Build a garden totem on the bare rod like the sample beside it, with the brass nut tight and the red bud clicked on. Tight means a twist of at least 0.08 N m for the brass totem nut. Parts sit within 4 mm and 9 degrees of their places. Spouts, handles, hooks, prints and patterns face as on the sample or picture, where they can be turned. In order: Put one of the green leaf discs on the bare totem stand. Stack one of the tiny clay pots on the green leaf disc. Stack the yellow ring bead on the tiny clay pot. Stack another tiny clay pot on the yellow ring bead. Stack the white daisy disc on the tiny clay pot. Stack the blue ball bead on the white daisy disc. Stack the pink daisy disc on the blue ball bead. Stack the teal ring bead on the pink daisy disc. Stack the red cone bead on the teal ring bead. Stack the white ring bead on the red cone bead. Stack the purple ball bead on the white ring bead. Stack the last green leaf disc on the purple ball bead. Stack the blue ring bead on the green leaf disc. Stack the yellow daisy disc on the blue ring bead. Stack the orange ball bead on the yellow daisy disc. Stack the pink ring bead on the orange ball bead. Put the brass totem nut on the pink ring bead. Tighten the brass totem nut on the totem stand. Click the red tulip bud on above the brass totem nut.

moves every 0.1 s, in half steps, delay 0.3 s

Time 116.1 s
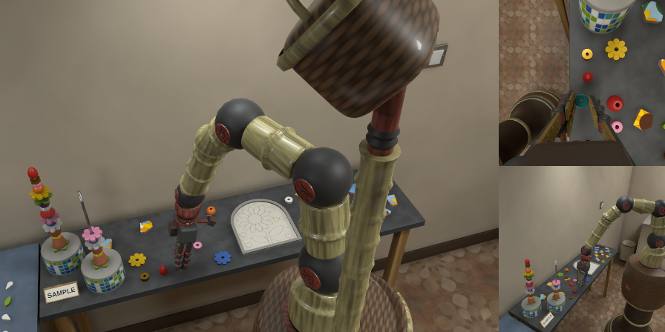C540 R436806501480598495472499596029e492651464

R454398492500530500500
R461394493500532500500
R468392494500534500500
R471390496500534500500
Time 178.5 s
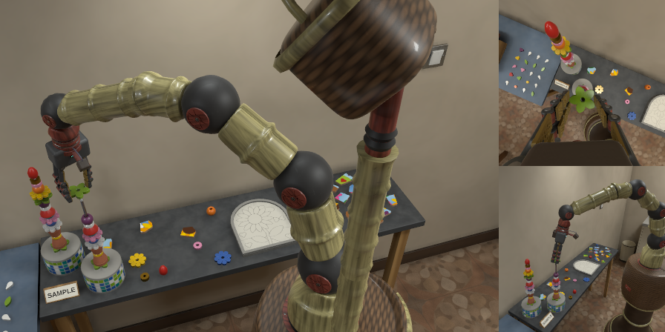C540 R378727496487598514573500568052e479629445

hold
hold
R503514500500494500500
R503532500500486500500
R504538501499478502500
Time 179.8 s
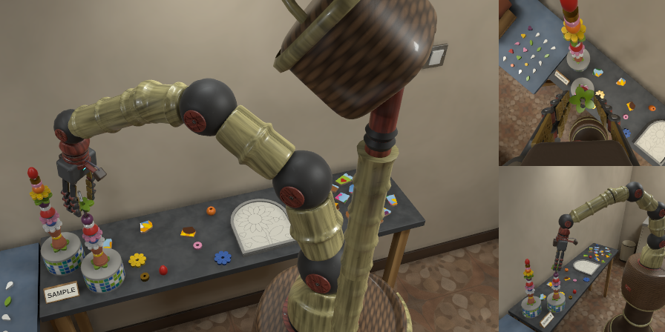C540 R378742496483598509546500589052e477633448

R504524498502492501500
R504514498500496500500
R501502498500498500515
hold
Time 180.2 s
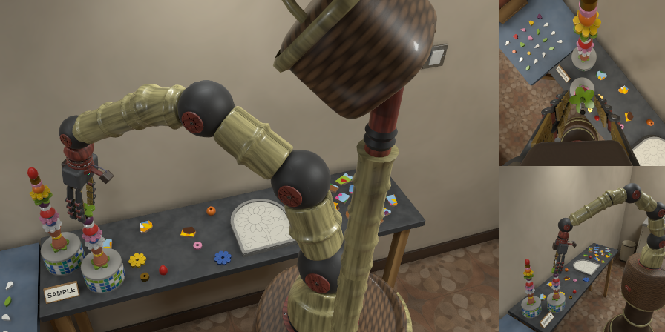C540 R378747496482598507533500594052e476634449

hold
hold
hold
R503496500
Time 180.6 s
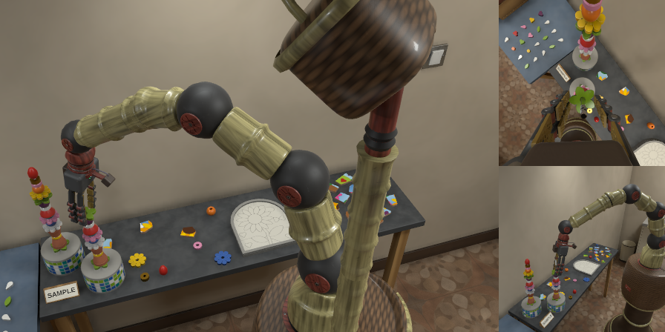C540 R378750496482598506531500595052e476635450

hold
hold
hold
hold
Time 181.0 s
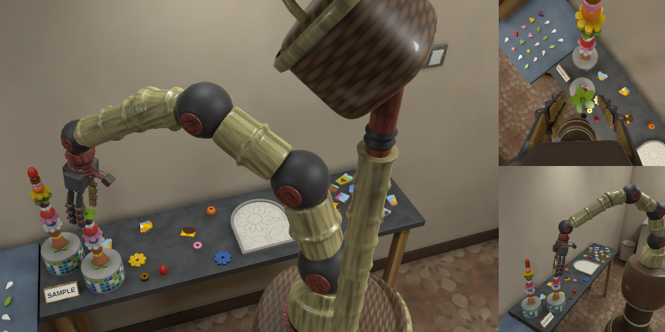C540 R378750496482598506531500595067e476635450

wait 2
R528486490
R554478484499500502476
R571472482499504502500
R579476489500510500500
R586492508501514498500
R593508528498518499500
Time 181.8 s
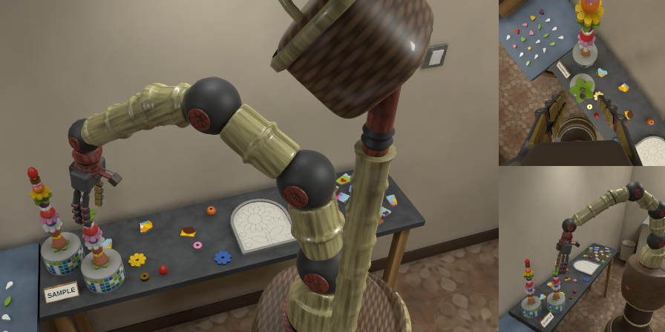C540 R387746493481598506532500595067e484629447

R596520542498518499500
R600522550498516499500
R601526551500516497500
R597526553501516498500
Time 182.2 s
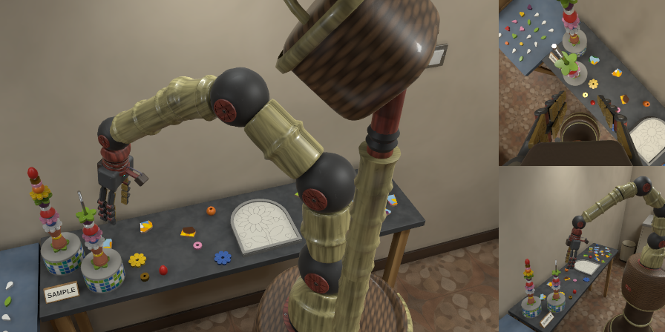C540 R406747498482598508543501590062e495624445

R597528553501516498500
R597526553501516498500
R596528552501516498500
R594528553501516498500
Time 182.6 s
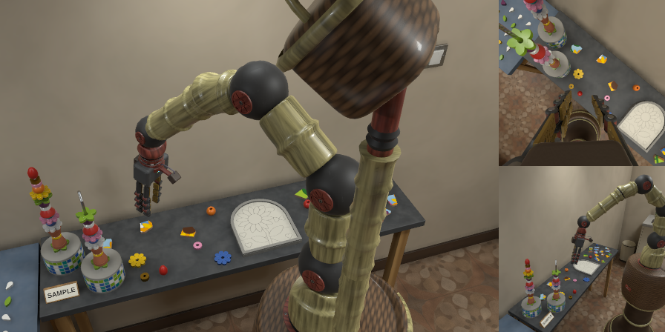C540 R425753508483598510552501585043e501623447

R594528553501518498500
R596528555501518498500
R597528553501518498500
R594526553501520498500
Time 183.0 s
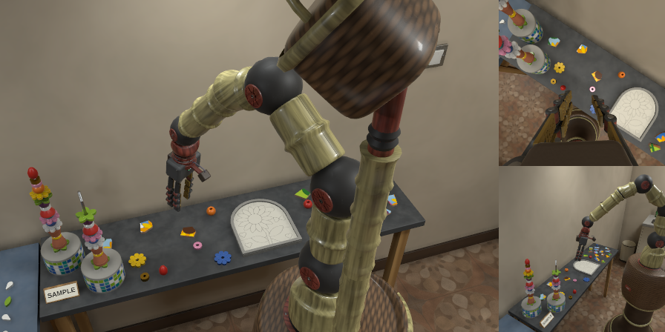C540 R448760521484598512564501577043e509623452

R596526552501520498500
R596526552501520498500
R597526550501522498500
R597524553501522498500
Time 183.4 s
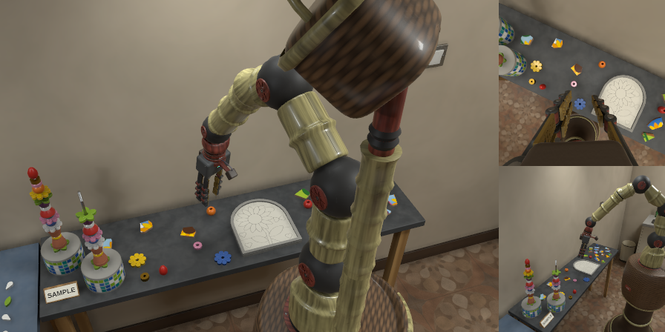C540 R465766531486598513573501569043e513625457

R597524553504520498500
R597524553503520497500
R597524550501522498500
R591520548501520498500
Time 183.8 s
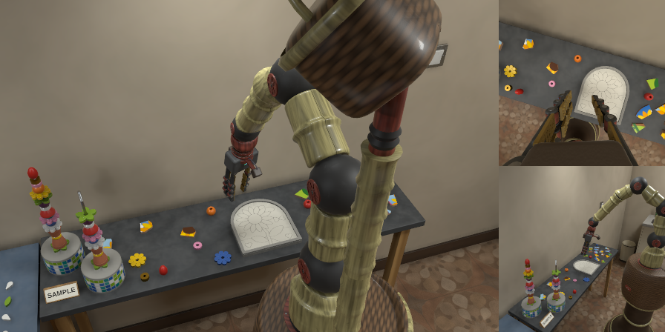C540 R489773543488598516583501555043e521628466

R557512529501512498500
R521502510
hold
hold
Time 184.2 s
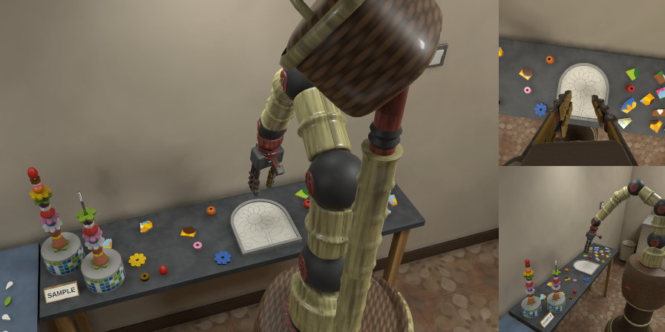C540 R506778553490598517590501544043e527632473

hold
R543508521500508500500
R582518543502516501500
R600524553502520501500
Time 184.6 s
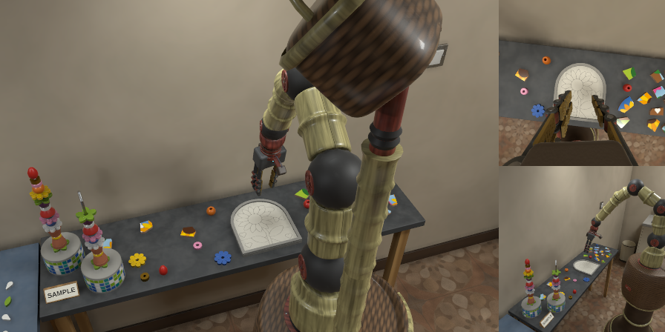C540 R506778553491598518590500544043e527632473

R598522551501520498500
R597520550501520498500
R597520550501518498500
R600522550501518498500
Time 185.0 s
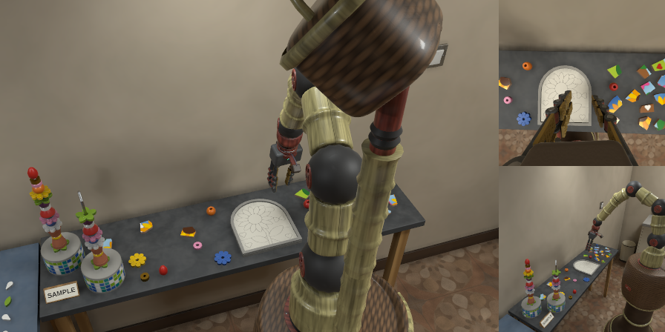C540 R525783563493598519595501532043e534637481

R600522553501518498500
R600522553501518498500
R598522551501518498500
R597522550501516498500
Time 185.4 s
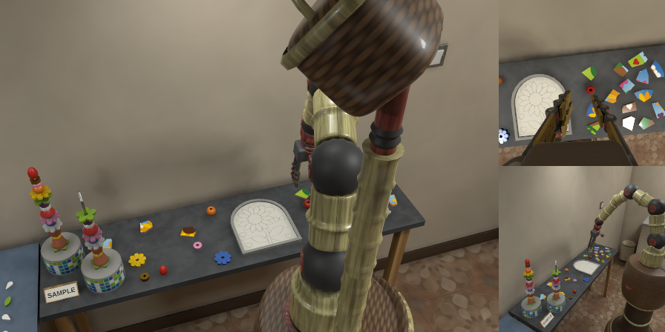C540 R543787573495598519598501521043e541642487

R597522553503516500500
R598524551503516500500
R597524553503516497500
R596524552501516498500
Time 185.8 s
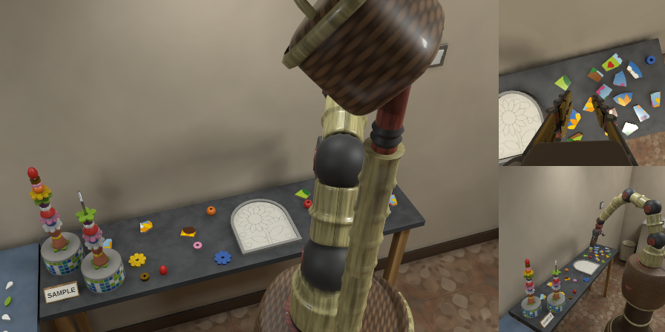C540 R566794585498598519600501507043e554653498

R596524552501516498500
R597526553501516498500
R594526553503516497500
R594528553503516497500
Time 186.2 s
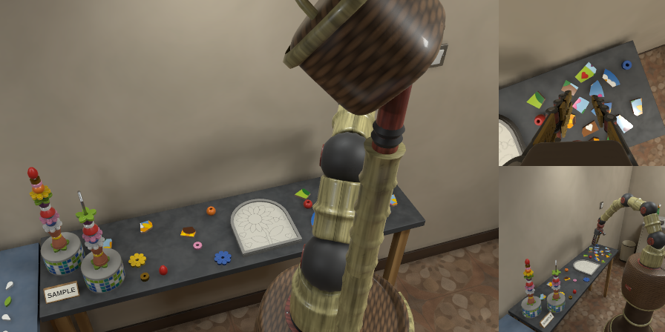C540 R584799596500598520600501497043e561662504

R593530552503516500500
R584532547503518500500
R574530540501518498500
R550524531503516497500
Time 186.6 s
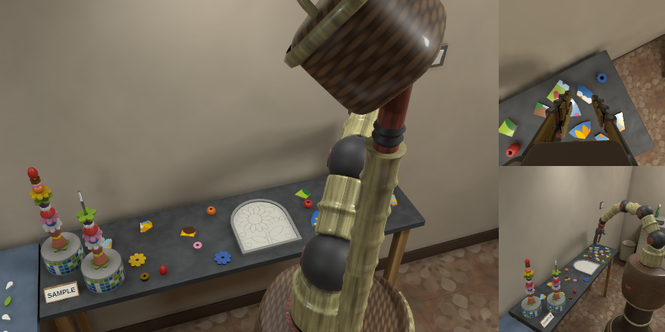C540 R604805607503598519599500486043e571676511

R530520518503514497500
R513508506
hold
R498494499
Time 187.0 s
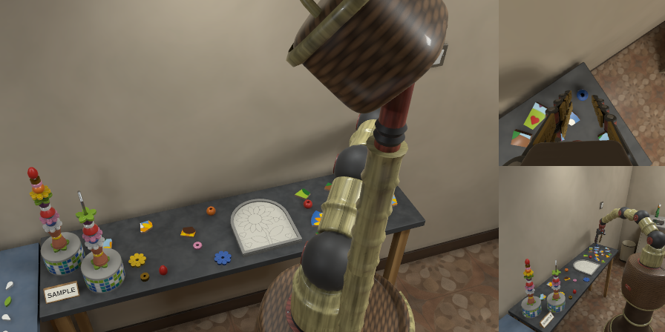C540 R619812615505598519596500474043e579693516

hold
hold
hold
R497496497
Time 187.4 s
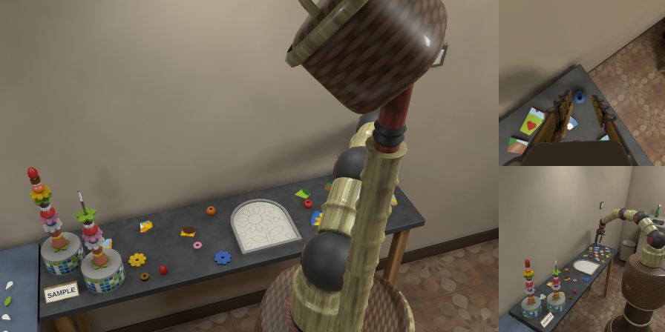C540 R620813616506598520596500472043e579696516

R494496498
hold
hold
hold
R497508497
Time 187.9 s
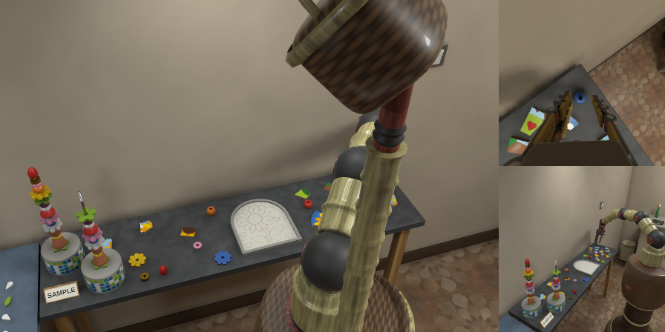C540 R619813616506598520596500472043e579696516

R494520498
R493526496
R497522497502500501495
R500516497
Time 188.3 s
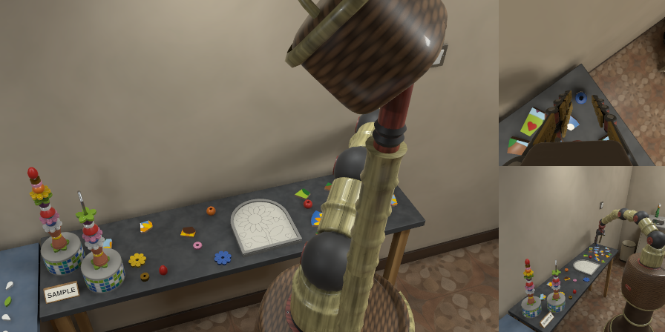C540 R619815616506598520596500472043e579696517

R500512497
R498504499
hold
R498498496500500500481
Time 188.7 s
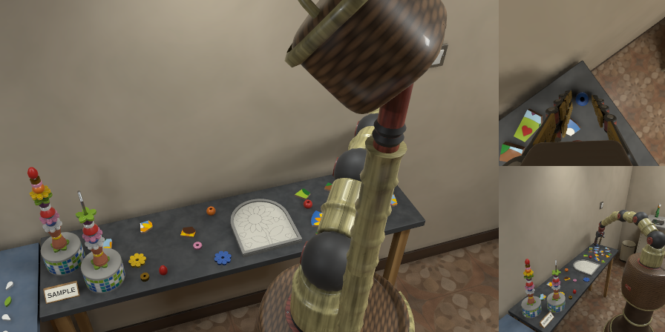C540 R618821616505598520596501472038e579701517

hold
R500498497
hold
hold
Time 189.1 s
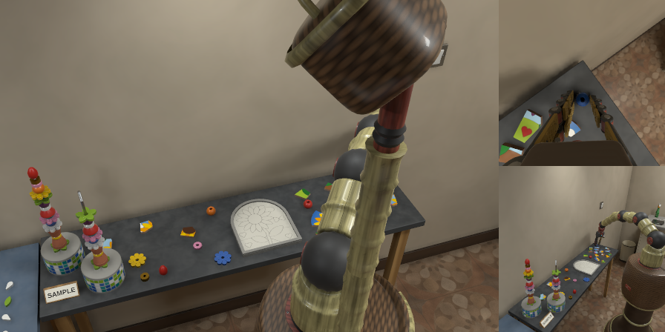C540 R618821616505598520596501472030e579701517

hold
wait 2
R497480495501498498500
R489460491501496498500
R468442482500492500500
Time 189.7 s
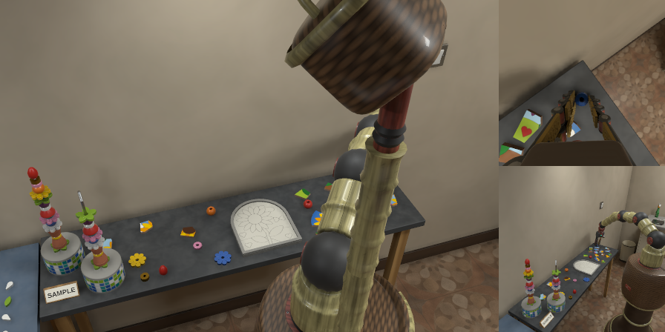C540 R618821616505598520596501472029e579701517

R444442467497488500500
R428442455498488499500
R417444452500488500500
R413446451499488502500
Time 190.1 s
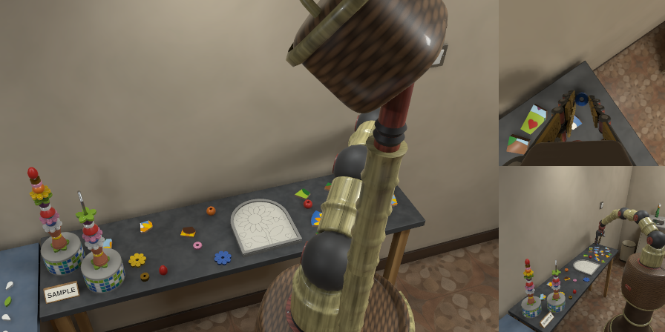C540 R615814614505598521597500475029e578692516

R413448451499488502500
R413450451499490502500
R410452451497490500500
R410452451497488500500
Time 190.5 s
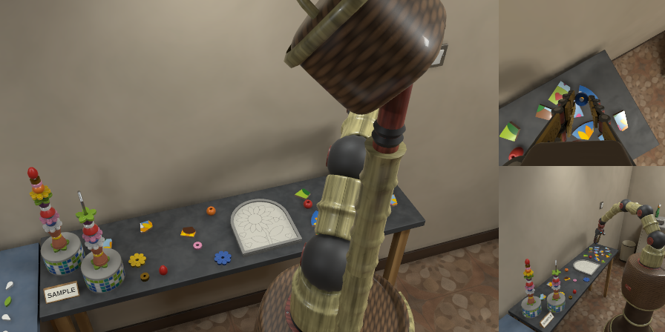C540 R598803605504598522599500483029e569673509

R409454449499488502500
R409454452497488503500
R409454452497488503500
R409456452499488502500
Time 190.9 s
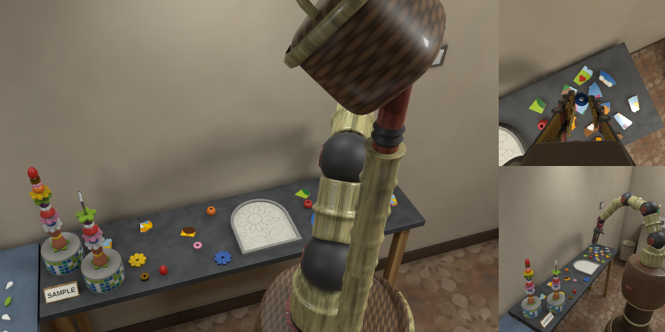C540 R577792593503598522600499493029e556654500

R407458451499488502500
R407458451499488502500
R407460451499488502500
R408460454499488502500
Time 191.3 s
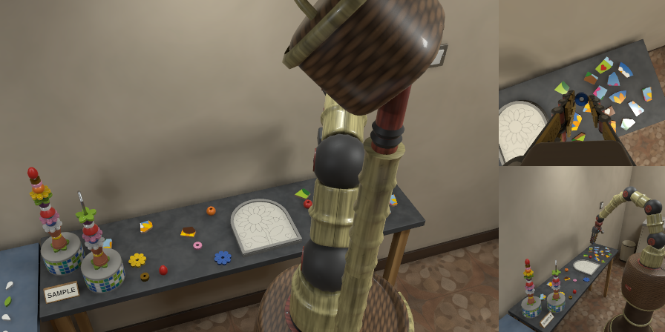C540 R560784584500598521600500500029e549646493

R406458455499486502500
R405460454499486502500
R406460452499488502500
R406462452499488502500
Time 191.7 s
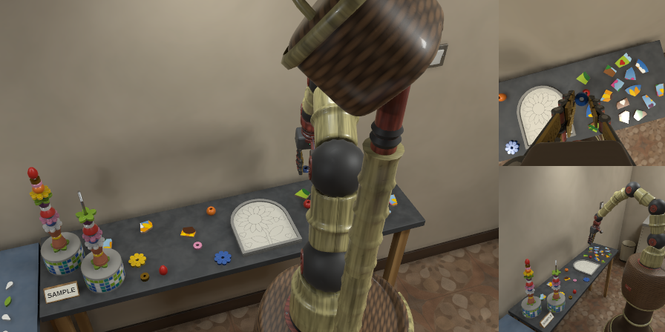C540 R537775573498598521599499510029e537635481

R405460454499486502500
R405462454499486502500
R405462454499488502500
R405462454499488502500
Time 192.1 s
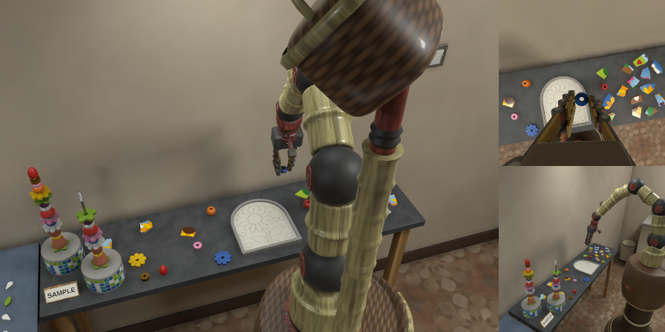C540 R520769565497598521598499518029e531630474

R409464458499488502500
R444476473
R479488490
hold
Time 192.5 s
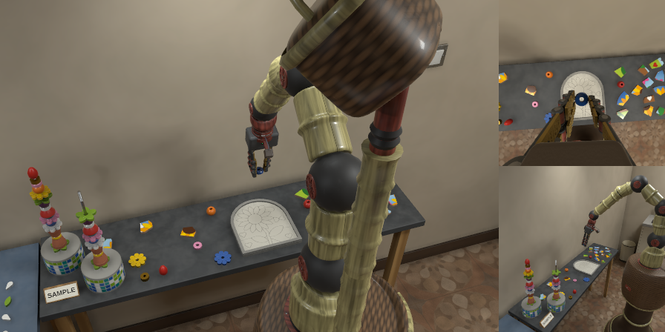C540 R497760554495598520596499528029e523624464

hold
hold
hold
R501496496
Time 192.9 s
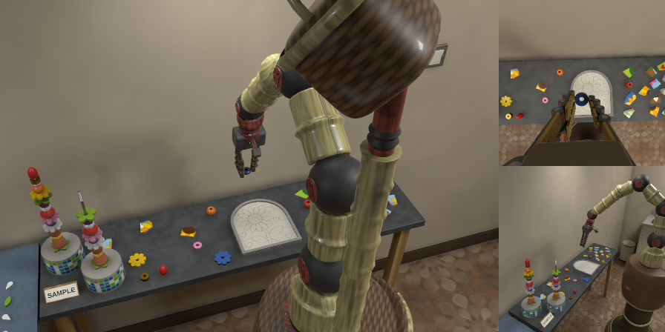C540 R492759552494598520595500530029e522624463

Re502508494
R503496497
hold
hold
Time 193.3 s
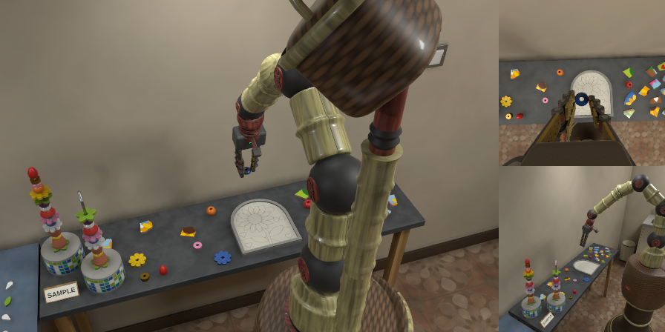C540 R492759552494598520595500530029e523624463

hold
R463484478502494501500
R424470460502490501500
R403460450500488500500
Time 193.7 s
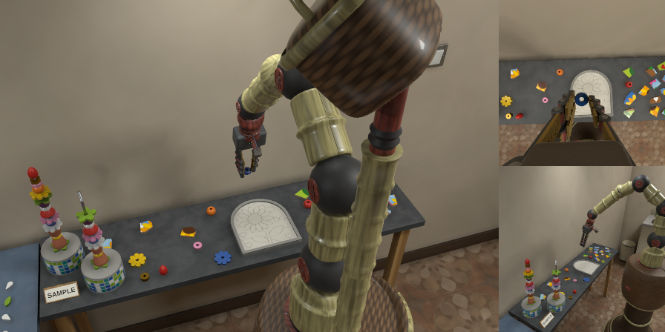C540 R492759552494598520595500530029e523624462

R403462450500488500500
R406464452499488502500
R407464451499490502500
R407464451499490502500
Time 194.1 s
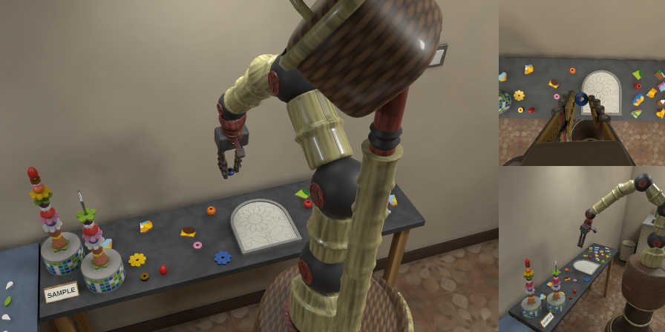C540 R474752543493598520593499538029e518621456

R406464450499490502500
R406464450499490502500
R406464450500490503500
R407464451500490503500
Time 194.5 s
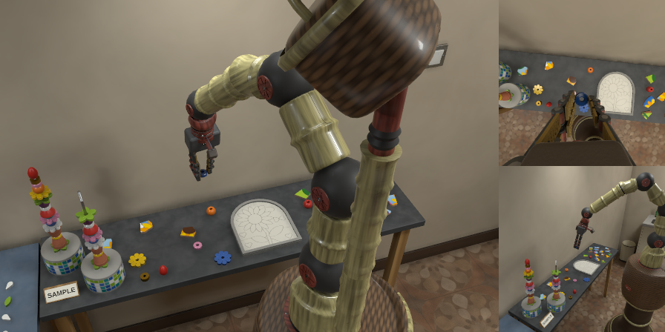C540 R453745534492598519590499544029e513620451

R407464451499490502500
R406466450499492502500
R406464450499492502500
R409466449499490502500
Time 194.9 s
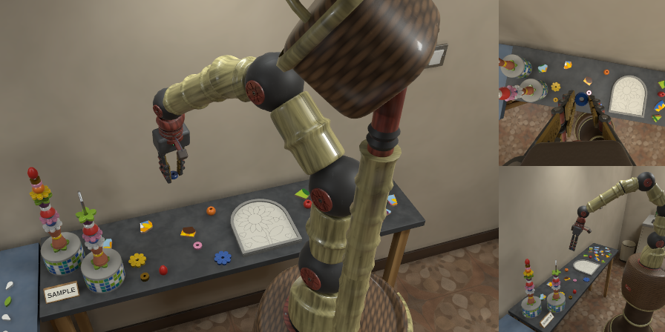C540 R433738524490598519586499551029e506619448

R409466449499490502500
R409466449499492502500
R407468448500492503500
R407468448500490503500
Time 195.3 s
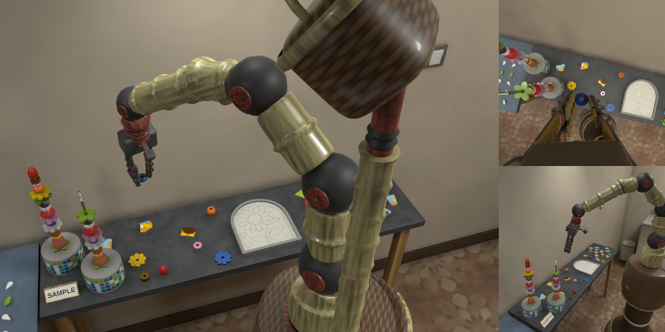C540 R415733514489598518583499556029e501620447

R410470448499490502500
R416474453499490502500
R426482460499490502500
R445492468500490503500
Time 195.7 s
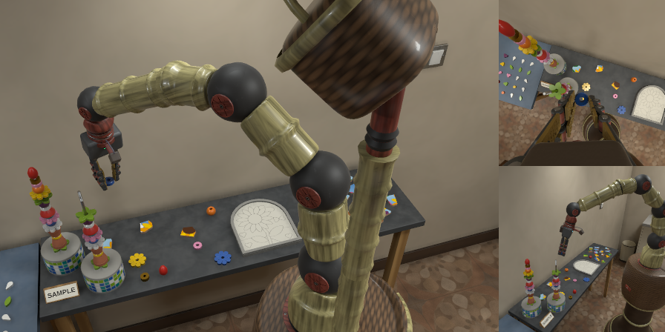C540 R395726504488598517579499561029e491622445

R465500480500490503500
R485500490
hold
hold
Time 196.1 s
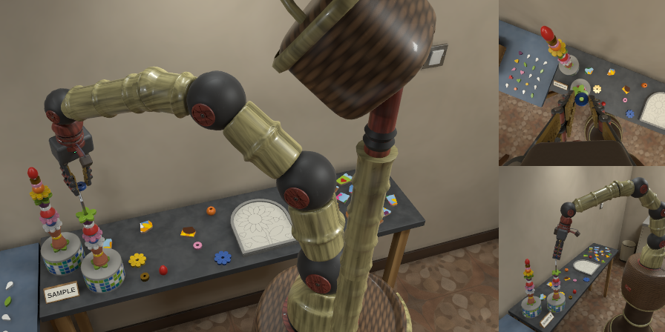C540 R379724496486598516574500567029e481626444

hold
hold
hold
hold
